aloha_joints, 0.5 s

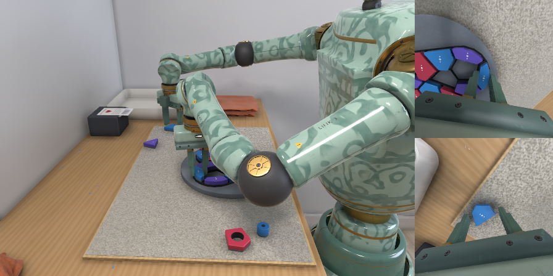R joints 86 38 -80 69 -134 104 126, 608 -285 35, 0 0 -100, -79 62 0, 62. L joints 69 18 -61 98 114 -139 -137, 488 70 50, 0 0 -100, 97 22 0, 22. Torso joints 255. Base. Camera 427 756 454, 5 -91 -41, -100 -5 -1
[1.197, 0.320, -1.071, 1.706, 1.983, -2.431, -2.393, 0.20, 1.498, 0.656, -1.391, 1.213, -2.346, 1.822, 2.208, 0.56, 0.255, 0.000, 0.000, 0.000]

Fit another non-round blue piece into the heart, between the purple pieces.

[1.182, 0.318, -1.065, 1.708, 1.962, -2.427, -2.406, 0.00, 1.492, 0.652, -1.389, 1.205, -2.348, 1.817, 2.215, 0.56, 0.255, 0.000, 0.000, 0.000]
